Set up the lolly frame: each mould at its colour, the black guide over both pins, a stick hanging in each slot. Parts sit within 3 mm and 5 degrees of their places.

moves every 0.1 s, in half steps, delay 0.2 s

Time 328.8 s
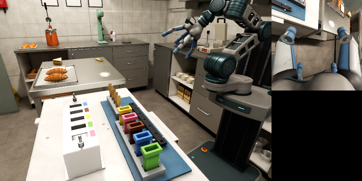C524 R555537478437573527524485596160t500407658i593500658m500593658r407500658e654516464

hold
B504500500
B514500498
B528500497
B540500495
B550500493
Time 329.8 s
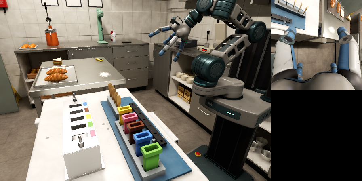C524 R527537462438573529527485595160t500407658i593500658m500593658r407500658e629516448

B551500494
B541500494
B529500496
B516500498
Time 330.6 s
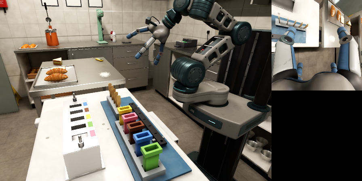C524 R508537452439573530529485595160t500407658i593500658m500593658r407500658e606516433

hold
hold
hold
Ri505500498r495500498
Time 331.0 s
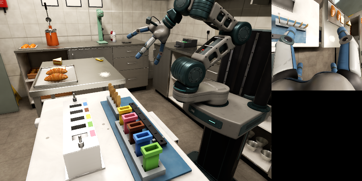C524 R508537452439573530529485595160t500407658i593500658m500593658r407500658e607516433

Ri515500493r485500493
Ri525500485r475500485
hold
Ri514500490r486500490
Ri510500492r490500492
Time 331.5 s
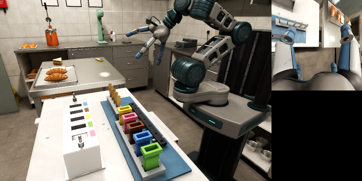C524 R508537452439573530529485595160t500407658i611500648m500593658r389500648e607516433

hold
hold
R494498492508492496500t500506500m500494500
R486496484518482492500t500512500m500488500
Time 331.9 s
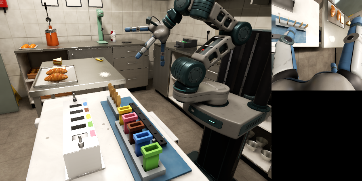C524 R508537452439573530529485595160t500407658i623500639m500593658r377500639e607516433

R478492474530470486500t500511500m500489500
R474488468538462484500t500511499m500489499
R470488462542456482500t500511500m500489500
R468488460542454480500t500511500m500489500
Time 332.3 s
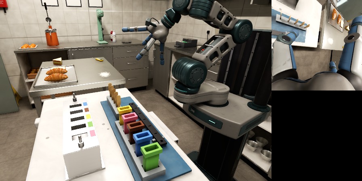C524 R504535447439572532508465593141t500420658i624500638m500580658r376500638e604511429

R468488460542454478500t500512500m500488500
R470486460540454480500t500511500m500489500
R472486458540452480500t500512500m500489500
R472488458540452480500t500512500m500489500
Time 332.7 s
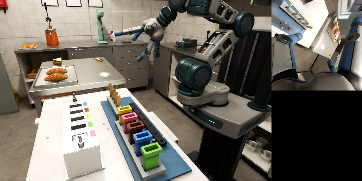C524 R498532438439571534472440575112t500435658i624500638m500567658r376500638e600504424

R472490456538452478500t500512500m500489500
R475490454538452478500t500512500m500488500
R477490454536450480500t500512500m500488500
R479490454536450480500t500512500m500488500
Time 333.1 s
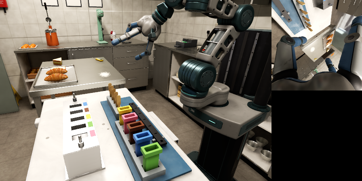C524 R492530429438572532441430540084t500450658i624500638m500554658r376500638e595499420

R481490454536448480500t500513500m500487500
R481492452534448480500t500513500m500487500
R485494452532448480500t500508500m500487500
R487496452532446482500t500506500m500488500
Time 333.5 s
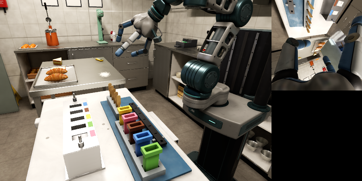C524 R488528420437573529425434502057t500464658i624500638m500541658r376500638e590496416

R489498452532444482500m500494500e484494500
R491498452530444484500t500504499m500496498
R493500452530444484500t500501500m500498500
R497500450528444484500m500499500
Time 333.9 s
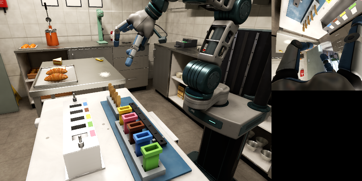C524 R486528410437575521425449458038t500472658i624500638m500529658r376500638e587494415

R501502450526442486500
R503506452526442488500
R506510454524440490500
R511514450522438492500
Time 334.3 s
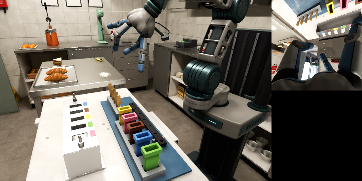C524 R485528399439578511446469422036t500473658i624500638m500528658r376500638e586493415

R515518452520438494500
R519526452520438496500
R521544452518438498500
R522562454516440500500
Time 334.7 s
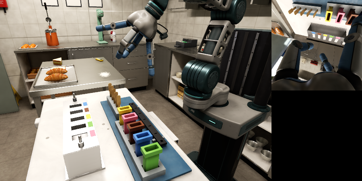C524 R488532387441581496491488401036t500473658i624500638m500528658r376500638e587495420

R522584464512448500500
R520594470508458502500
R514576482502474502500
R508546492
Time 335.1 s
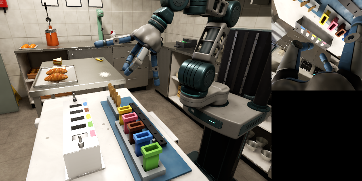C524 R492546379444582484525498403036t500473658i624500638m500528658r376500638e587499430

R504530498498496500500
R502526500500496500500
R500526500
R502526498500498500500e490498508
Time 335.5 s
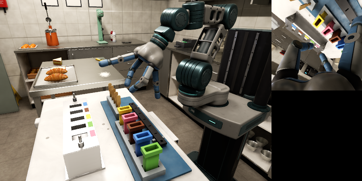C524 R494556377445581479534499406036t500473658i624500638m500528658r376500638e588500432

R500528496500496498500e462492538
R500528498500496500500e427488567
R498528500e405480575
R500526500500498500500e401474563
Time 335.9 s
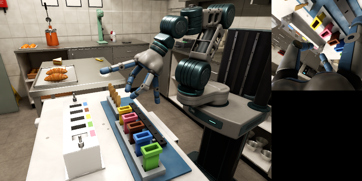C524 R494562377446581478537499407036t500473658i624500638m500528658r376500638e580498440

R504524498e422476539
R504522498e454482515
R506522496e474486502
R504524498502498500500e480488498
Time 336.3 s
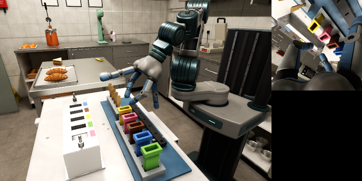C524 R494568377446581478537499407036t500473658i624500638m500528658r376500638e564494448

R500526500e482490496
R500524498500498500500e484490494
R502524498e484488492
R502534498500498500500e482486486
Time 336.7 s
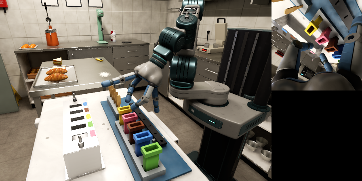C524 R494573377446581478538500407036t500473658i624500638m500528658r376500638e560491447

R500542500e482488480
R500528500
R502510500
hold
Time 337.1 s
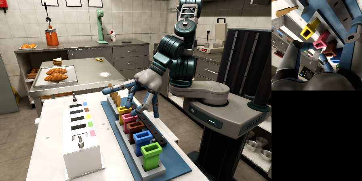C524 R494579377446581478538500408036t500473658i624500638m500528658r376500638e557489444

hold
hold
R494500500
R488502500500502500500
R490508500
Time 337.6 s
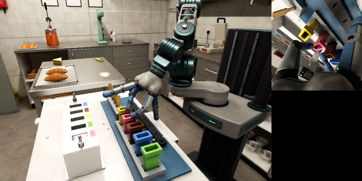C524 R494580376446581477539500408036t500473658i624500638m500528658r376500638e557489444

R496510500
R500512500
R500514502
R500514502
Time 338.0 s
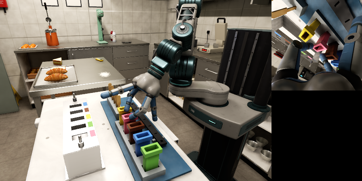C524 R493582376446581478538500407036t500473658i624500638m500528658r376500638e556489441

R500508500
hold
hold
hold
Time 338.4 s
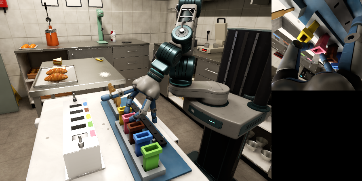C524 R493584377446581478538500407036t500473658i624500638m500528658r376500638e556489440

R500500500t500506500m500495500
hold
Rt500506500m500495500
Rt500502499m500498499
Rt500505497i499500501m500492496r501500501
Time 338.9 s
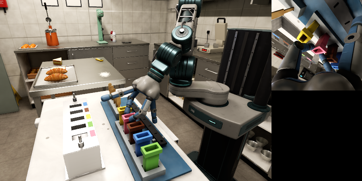C524 R493584376446581478538500407028t500478658i624500638m500525658r376500638e556489440

Rt500508495i496500504m500486493r504500504
Rt500510495i493500506m500484492r507500506
Ri493500506r507500506
R500490500i493500505m500485493r507500505
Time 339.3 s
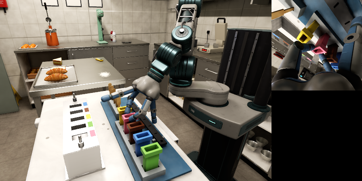C524 R493584376446581478538500407026t500479657i620500641m500523657r380500641e556489440

R500470500i493500505r507500505
R496446496i493500505r507500505e504500528
R488428492i493500505r507500505e502498526
R472422480i493500505r507500505
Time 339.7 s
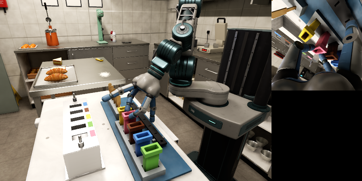C524 R492578376446581478538500407025t500479657i612500648m500523657r388500648e557489444

R450426461
R431438447
R421452441i500500499r499500500
R419462439
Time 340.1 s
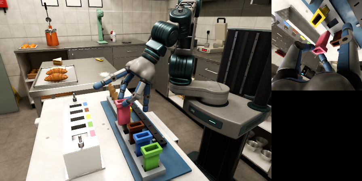C524 R481562368447582478538500407025t500479657i605500653m500523657r395500653e555488440

R415472435i500500499r498500498
R415482435i495500503r497500498
R417492437i492500504
R431502447
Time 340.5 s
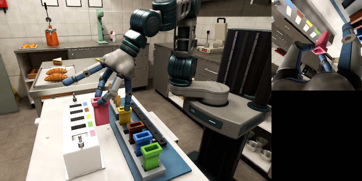C524 R466557356447582478538500407025t500479657i605500652m500523657r392500651e546490423

R452512463
R474514480
hold
R500502498
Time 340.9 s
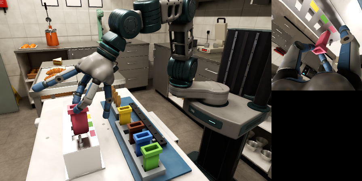C524 R455558348447582478538500407025t500479657i598500655m500523657r391500650e538493413

hold
R500500500
hold
R498502502498498498500
R498502502496498496500
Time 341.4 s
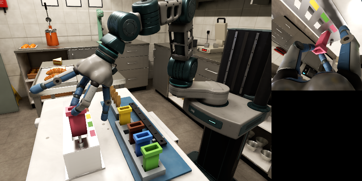C524 R454559348446581478538500407025t500479657i598500656m500523657r391500650e538493413

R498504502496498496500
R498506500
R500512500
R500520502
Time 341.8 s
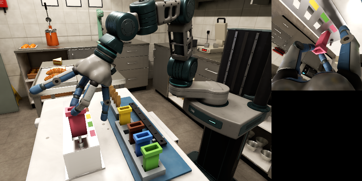C524 R454560348448582476539497408025t500479657i598500656m500523657r391500650e537493414

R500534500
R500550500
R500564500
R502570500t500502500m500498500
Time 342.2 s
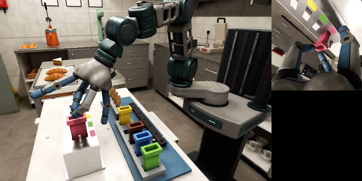C524 R454566348448582476539497408004t500487653i598500656m500511651r391500650e536494413

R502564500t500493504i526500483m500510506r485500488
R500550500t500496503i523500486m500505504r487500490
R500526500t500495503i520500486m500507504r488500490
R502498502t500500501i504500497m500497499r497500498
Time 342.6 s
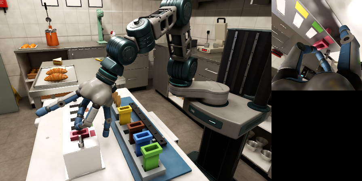C524 R454578348448582476539497408009t500485655i610500649m500513654r384500645e534496411

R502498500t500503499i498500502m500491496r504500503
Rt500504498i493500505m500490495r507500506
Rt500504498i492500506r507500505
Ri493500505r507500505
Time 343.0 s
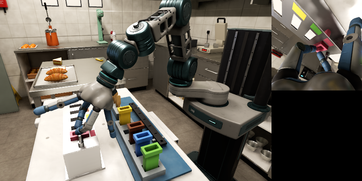C524 R454578348448582476539497408004t500487654i619500643m500510653r380500642e534496411

R500494500t500484504i509500492m500520506r492500493
R500478500i511500491r490500492
R506460498
R526442492t500495501m500508502
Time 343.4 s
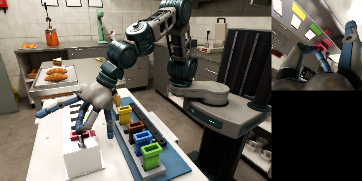C524 R454578348448582476539497408015t500481656i617500644m500515654r382500643e534496411

R550436487
R574446483
R590466479502502502500
R598484477
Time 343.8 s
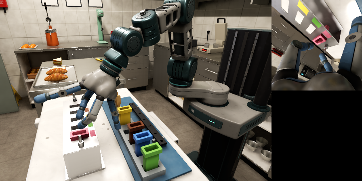C524 R461566346448582475539497408035t500473657i624500638m500527657r376500638e541492414

R602496475
R600506475502500502500
R600516475
R598524475502502502500
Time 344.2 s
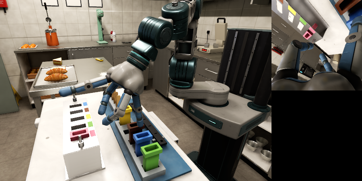C524 R481563342447581476538498408035t500473657i624500638m500527657r376500638e550490416

R594534477
R584546481
R570552485502500500500
R544548490
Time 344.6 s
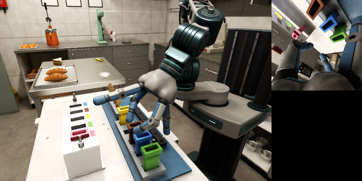C524 R502568337445580477538499407035t500473657i624500638m500527657r376500638e554489412

R522540494
R508522498
hold
R500500500
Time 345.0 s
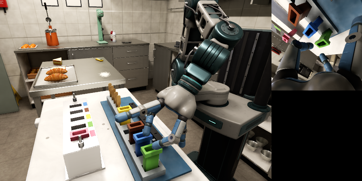C524 R510578335445580478538500407035t500473657i624500638m500527657r376500638e555490408

hold
hold
hold
R500514500
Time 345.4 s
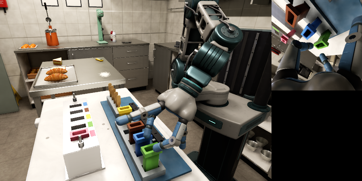C524 R510578335445581477538500407035t500473657i624500638m500527657r376500638e555490408

R498528498
R498530498
R500524500
R500514502
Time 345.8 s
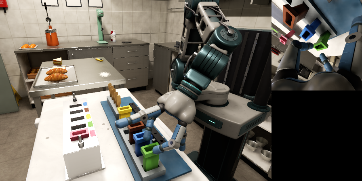C524 R510581334445581478538500407035t500473657i624500638m500527657r376500638e555490405

R500506502
hold
hold
hold
